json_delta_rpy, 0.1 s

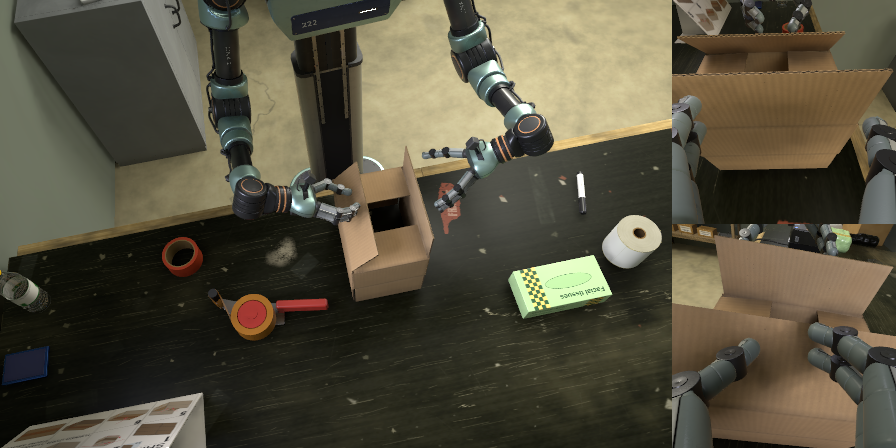R 466 -81 259, 7 93 -37, 98 1 19, 39, tips 0 -29 145, 12 28 147, -12 28 146. L 471 127 267, -7 -88 -47, -99 12 -7, 126, tips 0 75 146, 12 -74 147, -12 -74 147. Base. Camera 1082 -213 1318, -47 7 -88, 25 97 -5

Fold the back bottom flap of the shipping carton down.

{"right": {"position": {"x": 0.3, "y": 5.1, "z": -7.6}, "rotation": {"roll": 1.1, "pitch": -0.1, "yaw": 0.0}}, "left": {"position": {"x": -0.3, "y": -2.0, "z": 0.0}}}
